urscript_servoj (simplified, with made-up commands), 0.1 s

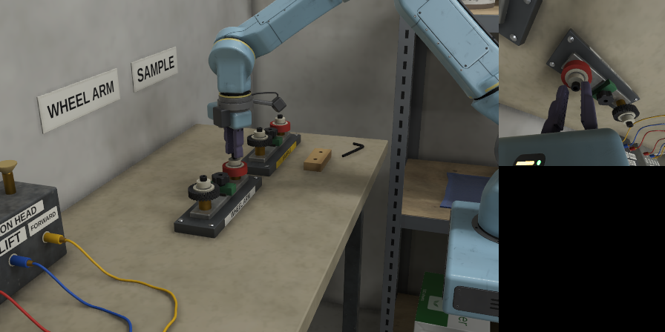R joints 7 36 25 91 -35 66 -48, 599 90 944, 0 0 -100, -81 59 0, 21. Torso joints 467. Camera 190 1119 1337, 33 -87 -36, -94 -34 -3
servoj([0.1184, 0.6324, 0.4344, 1.5942, -0.6182, 1.1482, -0.8423])
rq_move(182)
set_torso([0.467])

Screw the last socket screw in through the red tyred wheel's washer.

servoj([0.1899, 0.6466, 0.5355, 1.6048, -0.6939, 1.1621, -1.2627])
